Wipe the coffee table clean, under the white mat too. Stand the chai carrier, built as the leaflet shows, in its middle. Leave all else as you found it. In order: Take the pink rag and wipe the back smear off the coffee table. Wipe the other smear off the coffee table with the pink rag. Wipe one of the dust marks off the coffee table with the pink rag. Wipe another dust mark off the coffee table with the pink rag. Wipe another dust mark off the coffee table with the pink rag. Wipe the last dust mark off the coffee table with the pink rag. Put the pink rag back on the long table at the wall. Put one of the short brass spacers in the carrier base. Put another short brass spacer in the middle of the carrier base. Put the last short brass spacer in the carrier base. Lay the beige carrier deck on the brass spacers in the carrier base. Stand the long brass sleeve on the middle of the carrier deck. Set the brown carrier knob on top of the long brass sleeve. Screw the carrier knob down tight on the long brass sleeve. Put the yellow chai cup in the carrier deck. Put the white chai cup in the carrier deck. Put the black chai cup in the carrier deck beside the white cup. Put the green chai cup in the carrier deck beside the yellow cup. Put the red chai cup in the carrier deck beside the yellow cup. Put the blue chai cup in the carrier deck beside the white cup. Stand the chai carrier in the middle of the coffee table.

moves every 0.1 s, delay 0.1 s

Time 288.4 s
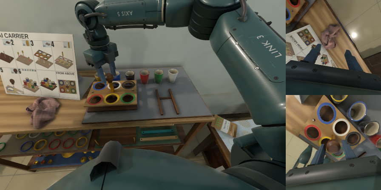C546 R463572346500600500545500589048e534512323 L383550313503599514427511432070e365532242 E486546

R500500500500448500500e501505502
R500500500500448500500
R500500499501448500500
R500501500501448500500
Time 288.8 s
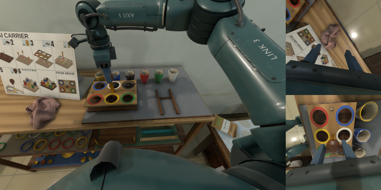C546 R463572346500600500467500594048e534515324 L383549313503599514427511432070e365532242 E486546

R500500500500448499500
R500500500500448499500
R500500500500447500500
R500500500500447500500
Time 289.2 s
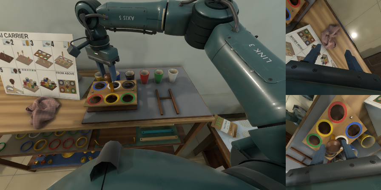C546 R463572346500600500406500533048e535520326 L383549313503599514427512432070e365532242 E486546

R500500500501448500500
R500500500501448500500e499502501
R500500500500448499500
R500500500500448499500
